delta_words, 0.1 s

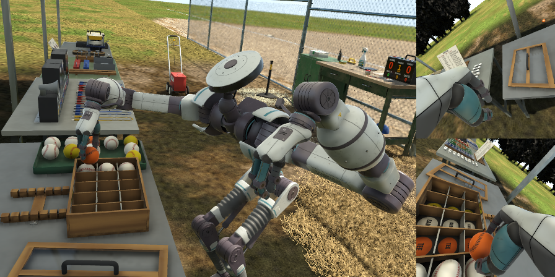R -417 598 1304, 1 100 0, -23 0 -97, 43, tips 21 14 153, 21 100 154, 9 56 79. L 186 416 784, 1 100 -1, 72 0 69, 15, tips 21 -40 154, 34 -75 155, 9 -75 155. Base. Camera 756, 3 36 93, 100 -10 0

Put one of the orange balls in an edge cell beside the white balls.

R left 2 down 11 near 33 tipnear 1 ccw 4 close 15t501513499i501488499m500499501 L right 0 tipaway 0 open 1t500500500i500500500m500501500 B500500500
